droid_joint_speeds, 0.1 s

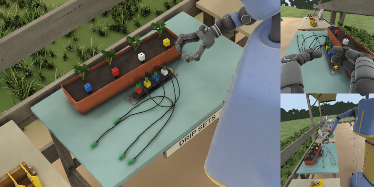R joints 56 81 -109 98 19 35 149, 633 -470 164, 53 79 -32, 83 -55 2, 25, tips 0 -24 158, 15 23 160, -15 23 160. Torso joints 915. Base. Camera -219 844 1622, 44 -52 -73, -82 -56 -10

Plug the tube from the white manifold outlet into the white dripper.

[0.54, 0.07, 0.12, 0.11, -1.37, 0.18, -0.54, 0.84, 0.000, 0.000, 0.000, 0.000, 0.000, 0.000, 0.000, 0.000, 0.000, -0.001, 0.000, 0.000, 0.00]
